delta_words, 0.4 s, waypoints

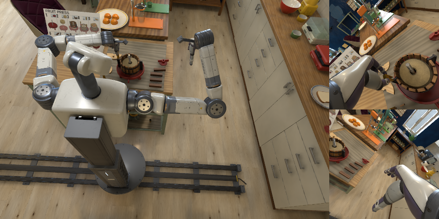R 203 737 800, 0 100 0, 1 0 100, 96, tips 15 -12 123, 21 106 124, 4 106 125, -13 107 122, -28 104 102. L -255 951 1018, 0 100 0, -4 0 -100, 3, tips 15 -33 125, 16 -58 126, 6 -45 65, -10 -42 58, -22 -41 52. Base. Camera 2023, 7 86 51, 100 -8 0

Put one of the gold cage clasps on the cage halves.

R right 0 L right 1 down 6 away 2 tipnear 1 ccw 1 close 3t501492497i501509497m500501500r500500500l500500500 B500500500
